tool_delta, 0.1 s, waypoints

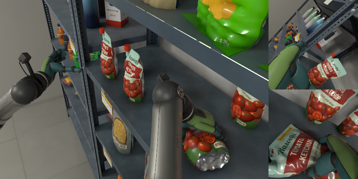R 170 560 529, -1 100 8, 98 0 20, 65, tips 15 11 126, 20 94 127, 4 88 125, -11 100 122, -28 114 95. L -222 444 798, 86 5 51, 51 -2 -86, 96, tips 15 36 106, 21 -130 107, 4 -130 108, -12 -131 104, -30 -124 85. Camera 1800, -1 59 81, 100 2 0

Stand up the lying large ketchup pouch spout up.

R501500506501500500480t502525496i500484500m500488499r499495501l500498501 L500500501499501501500t500500500i500501501m500500501r500500500l500498499
